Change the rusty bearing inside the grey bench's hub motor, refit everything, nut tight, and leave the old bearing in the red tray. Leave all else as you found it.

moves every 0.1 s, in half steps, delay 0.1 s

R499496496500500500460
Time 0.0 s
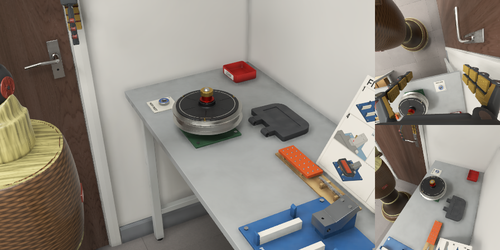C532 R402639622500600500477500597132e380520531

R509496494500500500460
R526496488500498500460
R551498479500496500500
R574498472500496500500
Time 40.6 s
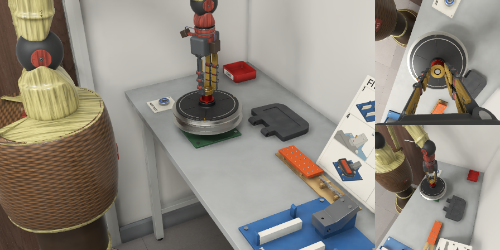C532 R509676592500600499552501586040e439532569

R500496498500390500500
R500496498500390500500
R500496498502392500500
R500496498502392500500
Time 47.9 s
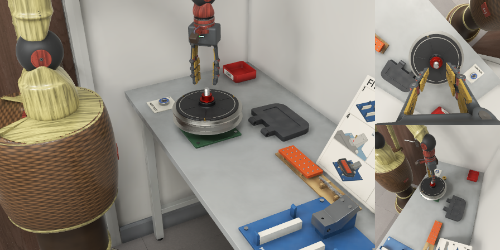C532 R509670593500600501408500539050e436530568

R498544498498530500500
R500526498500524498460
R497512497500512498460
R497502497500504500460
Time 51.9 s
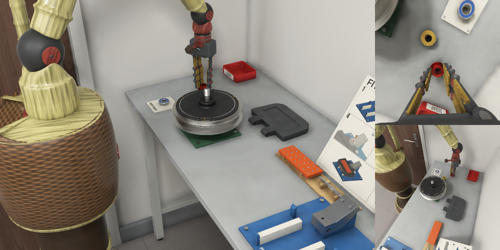C532 R508708660500600499420500560031e455562611

hold
R500498498
hold
hold
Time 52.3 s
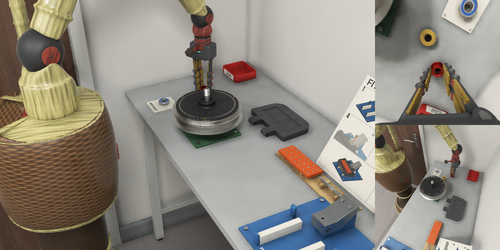C532 R508710660500600500420500560033e456563611

hold
hold
hold
R498482498
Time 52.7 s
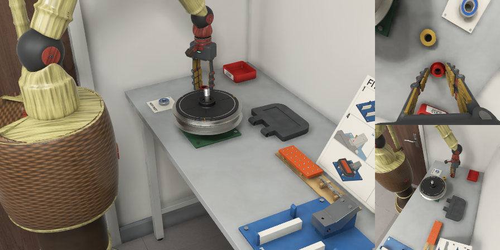C532 R508710660500600500420500560048e456563611

R498464498
R500436498
R497414497500500500525
R497398495
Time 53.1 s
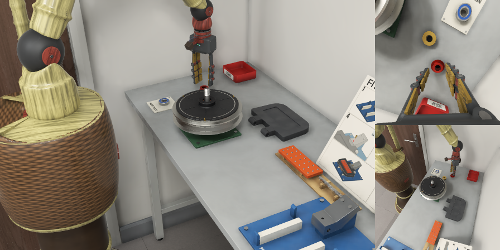C532 R508701660500600500420500560048e453558609

R498392492
R501392485
R500396473
R500406451
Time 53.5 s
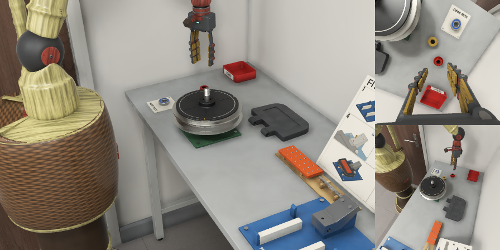C532 R508678658500600500420500560059e446546602

R497422429
R499448410
R501472400
R500490394
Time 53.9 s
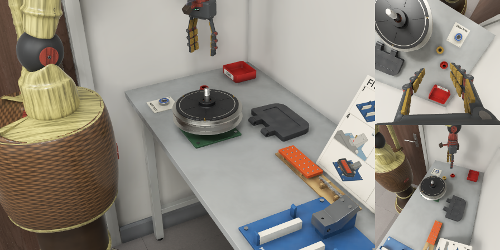C532 R508664642500600501420500560073e440535590

R499496392
R499496392
R501496391
R499498390
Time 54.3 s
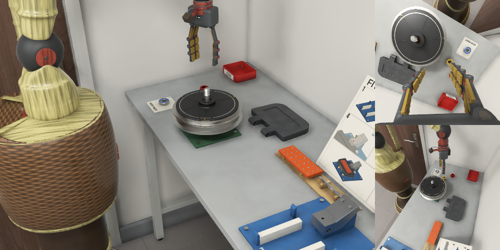C532 R509663619500600501420500560073e436531579

R499502392
R501514400
R499530410
R500552443
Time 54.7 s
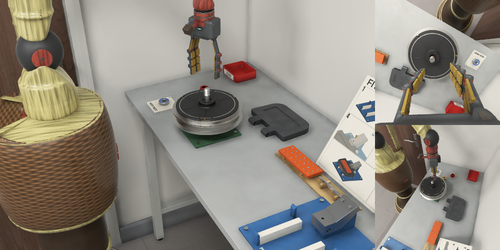C532 R509666597500600501420499560073e434528569

R499564476
R499566496
R498558498
R498542498
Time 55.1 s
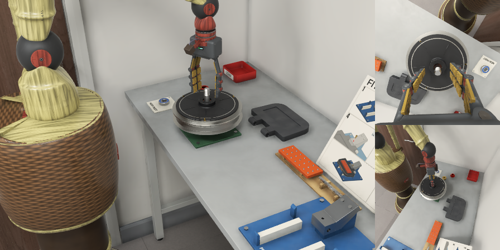C532 R510680592500600500420500560073e441533569

R497524497500500498460
R497510497500500498460
R498504498500500500460
hold
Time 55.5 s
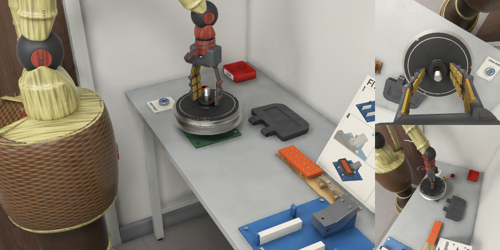C532 R510685592500600499420501560073e444536570

hold
R500496498502500500460
R497496497502500500460
R497496497500500500490
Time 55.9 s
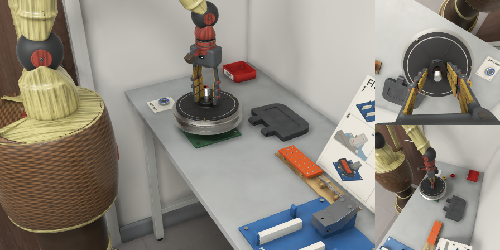C532 R510685592500600500420500560056e445536570

R497496497500500500490
R500496498500500500490
hold
hold
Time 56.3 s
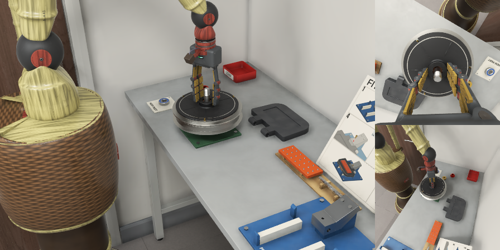C532 R510685592500600500420500560055e445536570

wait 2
R498480498
R498464498
R500442498
R497426497
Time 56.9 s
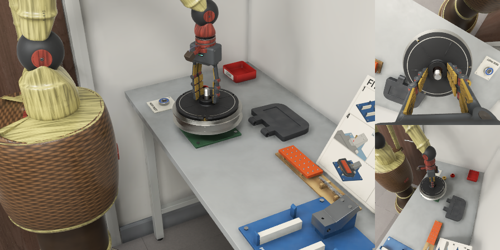C532 R510682592500600500420500560055e443535570

R500418498
R501420494
R509430474
R517440447
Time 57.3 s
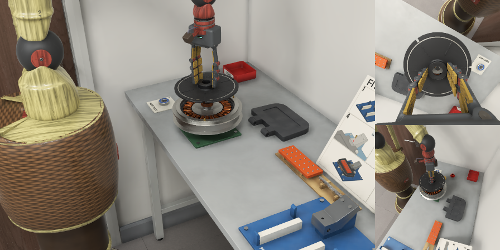C532 R509667591500600500420500560055e434528567

R525462419500504500500
R530480401500508498500
R533492395500512498500
R532494393498514500500
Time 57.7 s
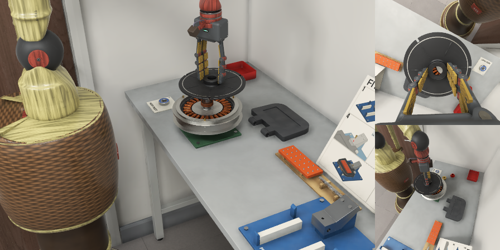C532 R515659576500600500421500562055e432526560

R530496393498514500500
R530496393498514498500
R530498393498516498500
R531502395498516498500
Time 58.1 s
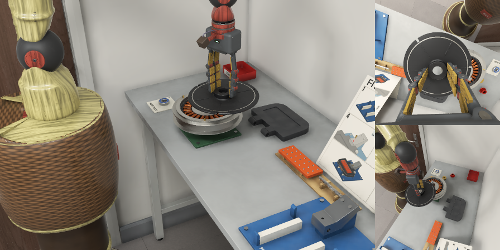C532 R522659553500600500428500570055e437528553

R530522401498514498500
R526546413498514500500
R519572435498514500500
R513590456498514498500
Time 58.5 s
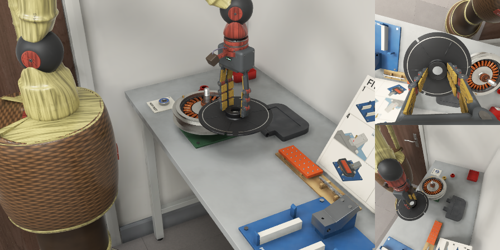C532 R529664532500600500437499577055e446532545

R503600477498514498500
R500602490500516498500
R498606498500516498500
R496604501500514498500
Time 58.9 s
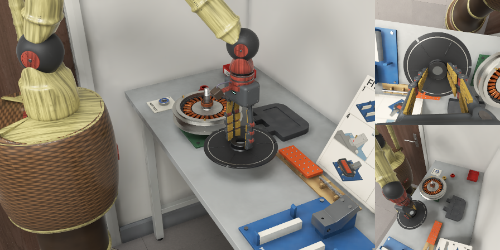C532 R532686525500600500446500584055e458543540

R497588503500514500500
R497568503500514500500
R497544503500512498500
R497526503500510498514
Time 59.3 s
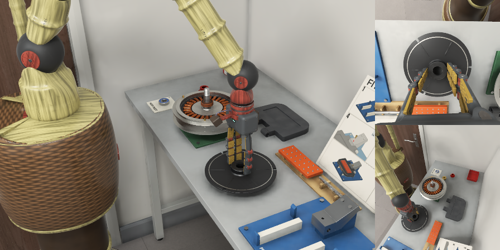C532 R532706525499600500455500589055e467554538

R497510503
R497502503
hold
hold
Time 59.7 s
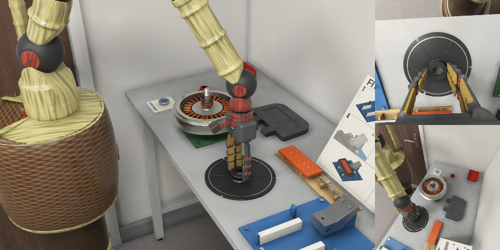C532 R531711525500600500459500591055e469557537

hold
hold
R496498501
hold
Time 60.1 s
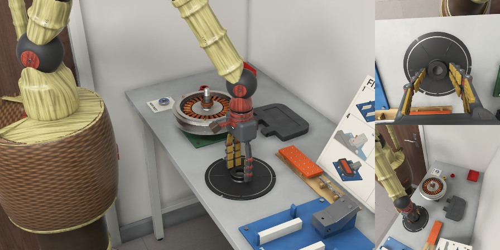C532 R532711525500600500459500591070e469557537

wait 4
R497496505
hold
hold
hold
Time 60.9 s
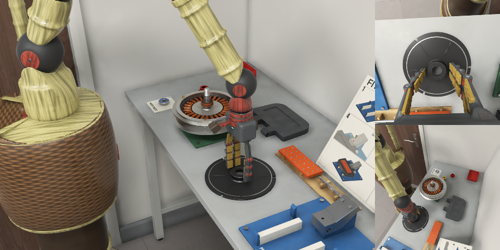C532 R531711526500600500459500591070e469557538

R498482502
R498462502
R498432500
R498410500500500500486
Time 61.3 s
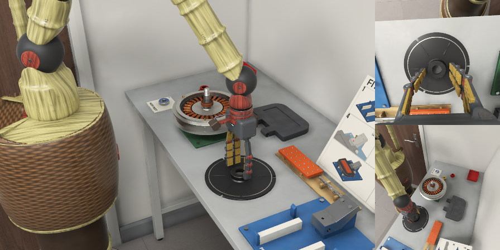C532 R531707526500600500459500591070e468555538

R497396503
R497390507
R495390515
R491394526
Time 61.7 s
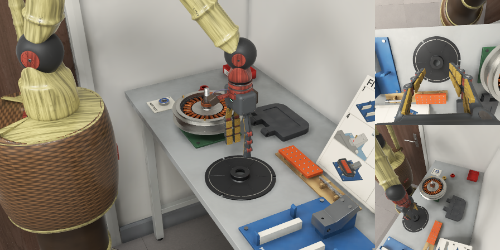C532 R531687526501600500459500591070e457543540

R484406548
R476422571
R470448588
R468472599
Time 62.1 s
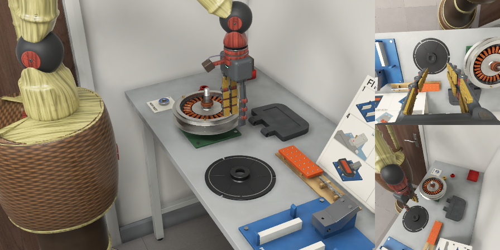C532 R528667536501600500459501591055e445532546

R467490605
R465496606
R463498604
R465498604
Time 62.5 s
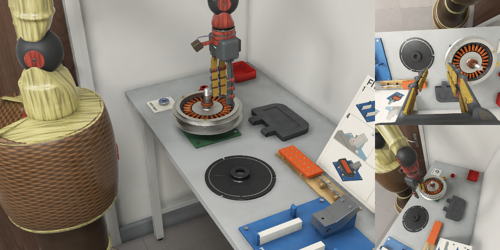C532 R521663558500600499459501591055e438529555

R465500604
R467504601
R467518595
R471536584
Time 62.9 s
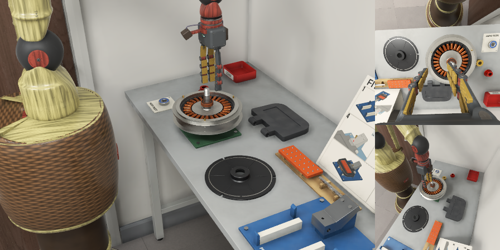C532 R514664580501600499459501591055e434528563

R482556551
R493568516
R498570498
R497560497
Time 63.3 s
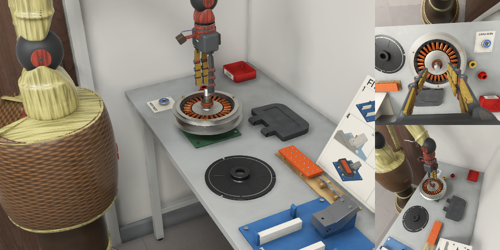C532 R510675592500600499459501591055e439532569

R496544499500500500500
R496526499500500498460
R498512498500500498460
R497504497500500500460
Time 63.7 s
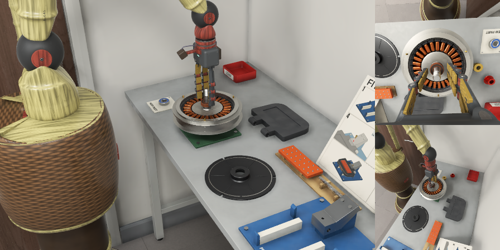C532 R510686592500600499459501591056e445536571

hold
R500498498
R500498498502500500460
R500496498502500500460
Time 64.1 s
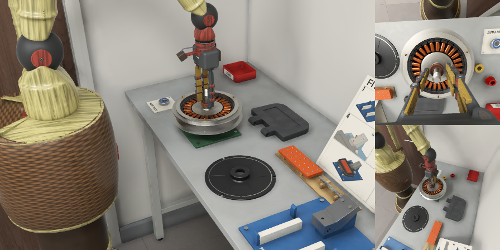C532 R509687592500600499459501591045e445537571

R498496500500500500460
hold
hold
R498482500
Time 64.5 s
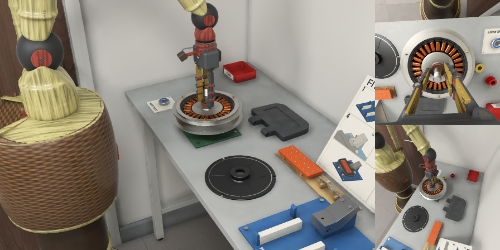C532 R510687592500600499459501591040e445537571

R498464500
R496442501
R496430501
R498422500
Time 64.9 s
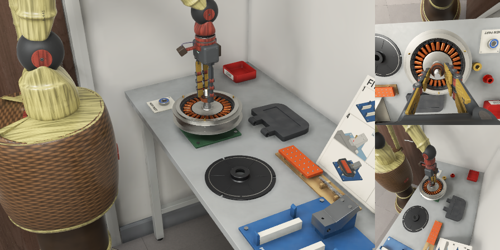C532 R510681592500600499459501591040e442534570

R499424504
R507432525
R518442547
R530462573
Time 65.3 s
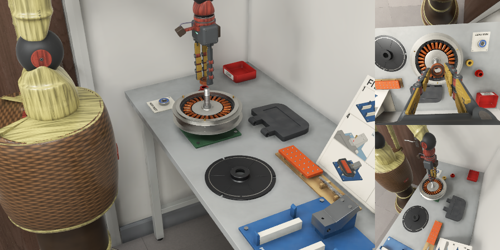C532 R510665595500600500459501591040e434528568

R536482590
R538494598
R536496599
R536496599
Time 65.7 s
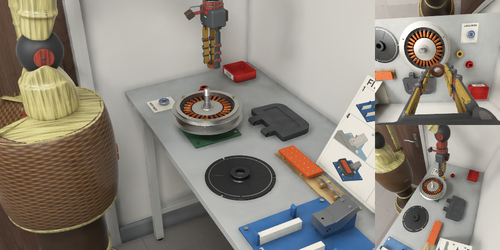C532 R517661613499600498459501591040e440531576

R535494597
R535496597
R536496599
R536498599
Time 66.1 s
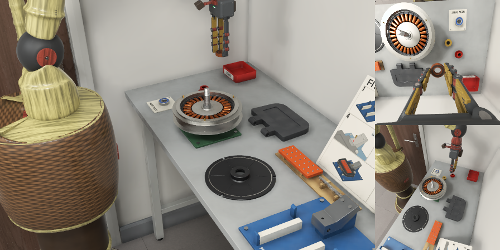C532 R525661636499600499459501591040e448538588

R538496598
R538496598
R535496597
R535496597
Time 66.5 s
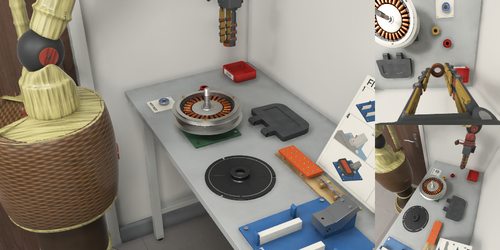C532 R533661658499600499459501591040e456549600

R535496597
R535502597
R535514595
R530540584
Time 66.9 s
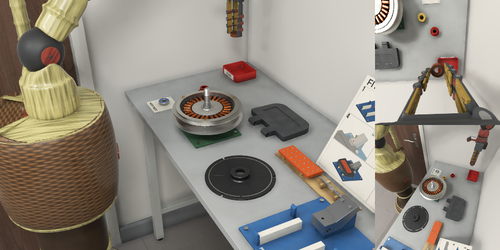C532 R541661680499600499459501591040e464565614

R525566566
R516588544
R509596525
R504598507
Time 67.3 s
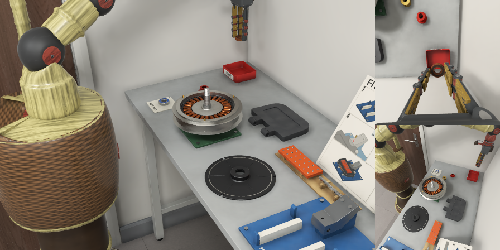C532 R547675696499600499459501591040e470588625

R500592498
R497570495
R497542495
R497514495
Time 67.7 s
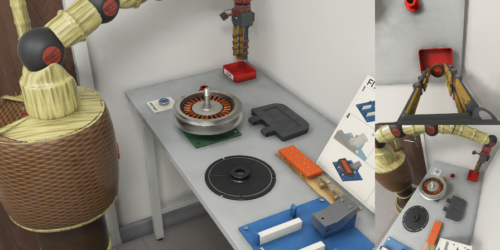C532 R548695698500600499459501591040e472600627

hold
hold
hold
hold
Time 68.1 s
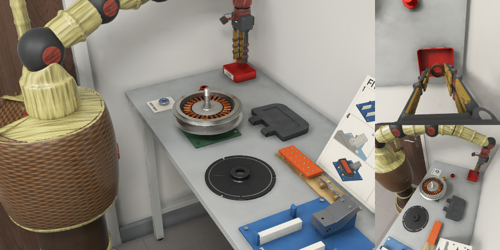C532 R548697698500600500459500591040e472601627

R497496495
R496496491
hold
R494494493
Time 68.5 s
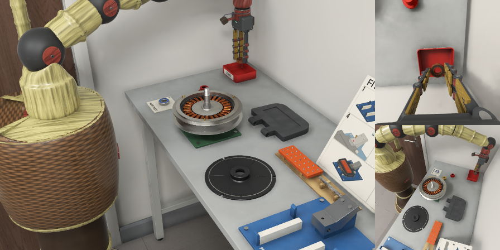C532 R548698697500600499459500591040e472601627

hold
hold
R490512490
R484530485
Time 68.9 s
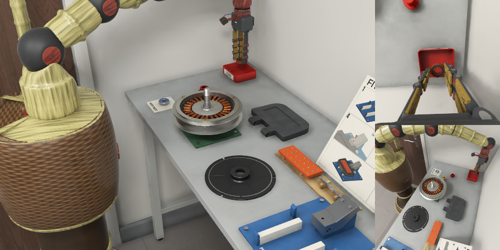C532 R547698697500600499459500591040e472600627

R487548486
R492552493
R495542495
R497524497500500500510
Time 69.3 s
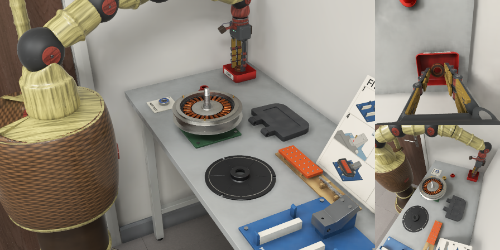C532 R545707695500600499459501591040e472603627

R497506497
hold
R497498497
hold
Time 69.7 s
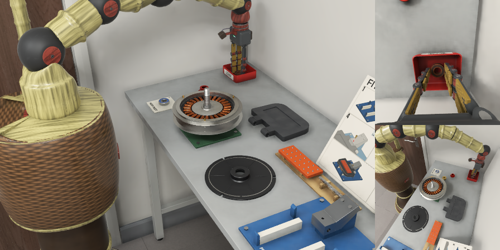C532 R545711695500600499459501591040e473605627

hold
hold
R497494497
hold
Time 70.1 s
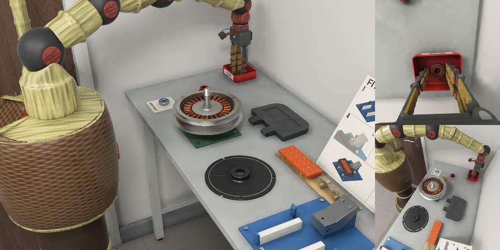C532 R546712695500600499459501591050e473606627

hold
hold
R497482497
R497462497502500500506
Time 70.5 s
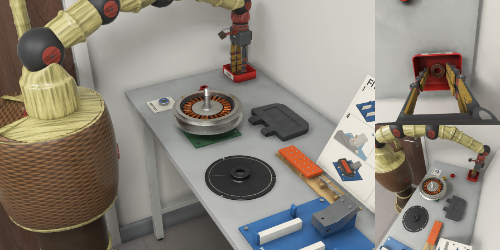C532 R545712695500600499459501591050e473606627

R492432493
R485412487
R468406476
R449416464
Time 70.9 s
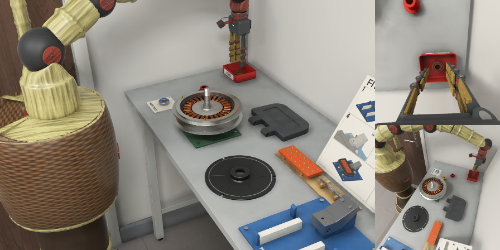C532 R544697694500600500459500591050e471594625

R430442450498500500500
R418466440
R410486435
R410492435
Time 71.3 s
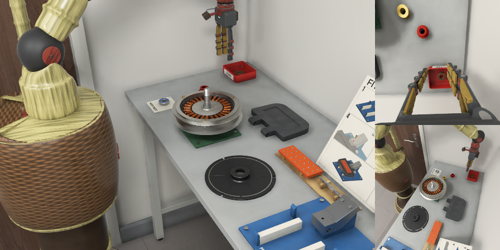C532 R529687683501600500459500591056e461571618

R410496435
R412496435
R410498433
R410498433
